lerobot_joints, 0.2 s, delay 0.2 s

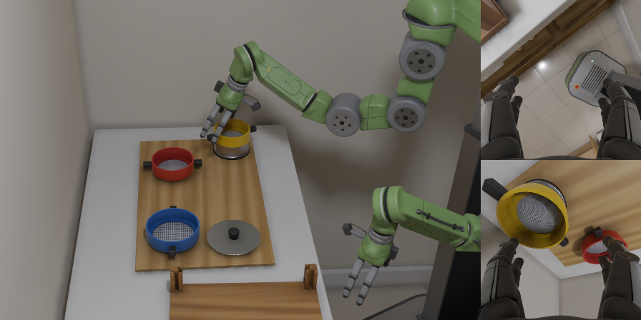R joints 48 5 55 61 136 124 48, 445 -608 123, 23 -27 -93, 76 65 0, 126, tips 19 -74 147, 18 73 146, -18 73 147, -18 -74 147. L joints -21 -20 43 95 122 155 166, 388 42 21, 1 -14 -99, -89 -45 6, 126, tips 18 74 147, 18 -74 147, -18 -74 147, -18 74 147. Torso joints 648. Base. Camera 1324 982 1256, -42 -70 -57, -86 50 2
{"right_j1.pos": 48.0, "right_j2.pos": 4.6, "right_j3.pos": 55.4, "right_j4.pos": 60.8, "right_j5.pos": 136.0, "right_j6.pos": 124.0, "right_j7.pos": 48.2, "right_grip.pos": 100, "right_thumb_x.pos": 18.6, "right_thumb_y.pos": -74.2, "right_thumb_z.pos": 147.0, "right_index_x.pos": 18.4, "right_index_y.pos": 73.4, "right_index_z.pos": 146.4, "right_middle_x.pos": -18.4, "right_middle_y.pos": 73.1, "right_middle_z.pos": 146.9, "right_ring_x.pos": -18.4, "right_ring_y.pos": -73.8, "right_ring_z.pos": 146.8, "left_j1.pos": -21.4, "left_j2.pos": -19.5, "left_j3.pos": 42.9, "left_j4.pos": 95.4, "left_j5.pos": 122.4, "left_j6.pos": 154.5, "left_j7.pos": 166.5, "left_grip.pos": 100, "left_thumb_x.pos": 18.4, "left_thumb_y.pos": 74.0, "left_thumb_z.pos": 146.6, "left_index_x.pos": 18.4, "left_index_y.pos": -74.1, "left_index_z.pos": 146.5, "left_middle_x.pos": -18.4, "left_middle_y.pos": -74.1, "left_middle_z.pos": 146.5, "left_ring_x.pos": -18.4, "left_ring_y.pos": 74.1, "left_ring_z.pos": 146.5, "t1.pos": 647.8, "forward.pos": 0.0, "left.pos": 0.0, "turn_left.pos": 0.0}

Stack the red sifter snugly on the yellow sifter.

{"right_j1.pos": 41.1, "right_j2.pos": 18.1, "right_j3.pos": 44.4, "right_j4.pos": 54.9, "right_j5.pos": 144.6, "right_j6.pos": 111.1, "right_j7.pos": 52.9, "right_grip.pos": 100, "right_thumb_x.pos": 18.0, "right_thumb_y.pos": -74.0, "right_thumb_z.pos": 147.1, "right_index_x.pos": 18.4, "right_index_y.pos": 73.3, "right_index_z.pos": 146.5, "right_middle_x.pos": -18.4, "right_middle_y.pos": 73.0, "right_middle_z.pos": 147.0, "right_ring_x.pos": -18.4, "right_ring_y.pos": -73.7, "right_ring_z.pos": 146.9, "left_j1.pos": -21.4, "left_j2.pos": -19.6, "left_j3.pos": 42.9, "left_j4.pos": 95.5, "left_j5.pos": 122.4, "left_j6.pos": 154.6, "left_j7.pos": 166.4, "left_grip.pos": 100, "left_thumb_x.pos": 18.4, "left_thumb_y.pos": 74.0, "left_thumb_z.pos": 146.6, "left_index_x.pos": 18.4, "left_index_y.pos": -74.1, "left_index_z.pos": 146.5, "left_middle_x.pos": -18.4, "left_middle_y.pos": -74.1, "left_middle_z.pos": 146.5, "left_ring_x.pos": -18.4, "left_ring_y.pos": 74.1, "left_ring_z.pos": 146.5, "t1.pos": 647.8, "forward.pos": 0.1, "left.pos": 0.1, "turn_left.pos": 0.0}
